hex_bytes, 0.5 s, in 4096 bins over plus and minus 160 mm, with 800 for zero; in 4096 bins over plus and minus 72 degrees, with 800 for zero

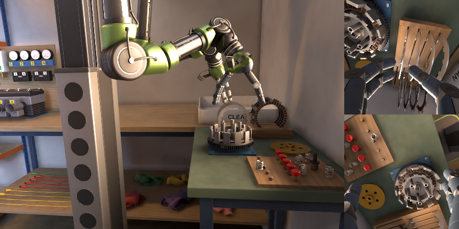R 210 124 801, -1 99 -11, -89 4 45, 126, tips 0 -75 146, 12 74 147, -12 74 147. L 217 150 1018, 29 95 -9, 6 8 100, 21, tips 0 20 146, 12 -18 146, -12 -18 147. Base. Camera 1167, -1 20 98, 100 3 0

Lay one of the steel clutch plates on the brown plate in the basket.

8008008008008008000008008008008008008008008008007ED80A7F37EB808842D64800800800800800800800800800800800800
